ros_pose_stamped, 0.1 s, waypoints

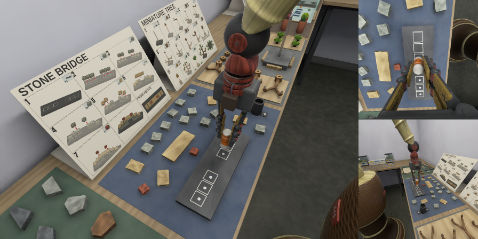R 501 -37 95, 1 0 -100, -100 0 -1, 24. Base. Camera 397 365 545, 39 -60 -70, -86 -51 -4
pose: {position: {x: 0.5009, y: -0.0371, z: 0.0952}, orientation: {x: -0.707, y: 0.707, z: -0.005, w: 0.003}}
gripper: {position: 0.0244}
base: {forward: 0.0000, left: 0.0000, turn_left: 0.000}

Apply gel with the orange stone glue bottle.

pose: {position: {x: 0.5006, y: -0.0564, z: 0.1014}, orientation: {x: -0.706, y: 0.708, z: -0.006, w: 0.002}}
gripper: {position: 0.0211}
base: {forward: 0.0001, left: -0.0002, turn_left: 0.000}
